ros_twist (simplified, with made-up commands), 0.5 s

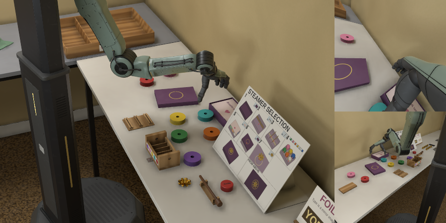R 522 -288 93, -3 10 -99, 95 32 1, 115, tips 19 -25 140, 27 137 142, 5 138 143, -16 138 138. Base. Camera -875 -1869 1390, 49 67 -55, 80 -59 0

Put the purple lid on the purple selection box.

twist: {linear: {x: -0.045, y: 0.142, z: -0.016}, angular: {x: 0.01, y: 0.02, z: 0.72}}
gripper: {position: 0.115}
thumb: {thumb_x: 0.000, thumb_y: 0.000, thumb_z: 0.000}
index: {index_x: 0.000, index_y: 0.000, index_z: 0.000}
middle: {middle_x: 0.000, middle_y: 0.000, middle_z: 0.000}
ring: {ring_x: 0.000, ring_y: 0.000, ring_z: 0.000}
cmd_vel: {linear: {x: 0.000, y: 0.000}, angular: {z: 0.000}}
